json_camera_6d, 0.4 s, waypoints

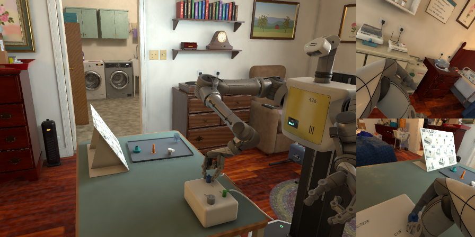R 128 243 1048, -29 95 -7, -84 -22 50, 8, tips 16 33 134, 17 65 135, 7 48 68, -11 46 60. L 327 207 574, -84 53 -7, -27 -31 91, 34, tips 13 -16 134, 16 -85 135, 7 -47 80, -11 -43 71. Base. Camera 658, 2 -95 -31
{"right": {"position": [0.128, 0.243, 1.048], "rotation": [-0.459, -0.204, -0.865, -0.838, -0.224, 0.497], "gripper": 0.008, "thumb": [0.016, 0.033, 0.134], "index": [0.017, 0.065, 0.135], "middle": [0.007, 0.048, 0.068], "ring": [-0.011, 0.046, 0.060]}, "left": {"position": [0.327, 0.207, 0.574], "rotation": [-0.465, -0.788, -0.404, -0.271, -0.307, 0.912], "gripper": 0.034, "thumb": [0.013, -0.016, 0.134], "index": [0.016, -0.085, 0.135], "middle": [0.007, -0.047, 0.080], "ring": [-0.011, -0.043, 0.071]}, "base": [0.000, 0.000, 0.000]}

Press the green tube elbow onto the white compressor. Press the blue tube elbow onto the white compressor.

{"right": {"position": [0.128, 0.244, 1.048], "rotation": [-0.459, -0.201, -0.865, -0.838, -0.226, 0.497], "gripper": 0.018, "thumb": [0.014, 0.025, 0.134], "index": [0.016, 0.075, 0.136], "middle": [0.007, 0.048, 0.070], "ring": [-0.011, 0.045, 0.064]}, "left": {"position": [0.326, 0.207, 0.574], "rotation": [-0.465, -0.788, -0.404, -0.271, -0.307, 0.912], "gripper": 0.034, "thumb": [0.012, -0.016, 0.134], "index": [0.016, -0.085, 0.136], "middle": [0.007, -0.047, 0.080], "ring": [-0.011, -0.043, 0.070]}, "base": [0.000, 0.000, 0.000]}
